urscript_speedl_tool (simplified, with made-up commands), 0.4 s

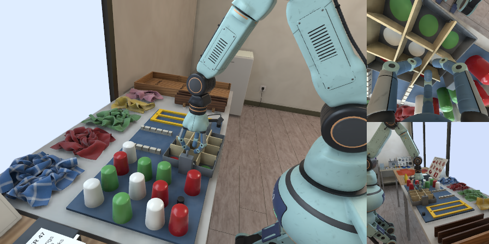R 72 457 656, -1 100 -2, -33 -2 -95, 24, tips 0 -23 146, 15 10 146, -15 10 145. Base. Camera 1331, 4 47 88, 100 -8 0

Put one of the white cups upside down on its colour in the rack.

speedl(in_tool([-0.111, 0.049, -0.084, 0.00, -0.01, 0.17]), a=5)
rq_move(162)
set_thumb([0.000, 0.009, 0.002])
set_index([0.003, 0.000, 0.002])
set_middle([-0.003, 0.001, 0.001])
set_base([0.000, 0.000, 0.000])
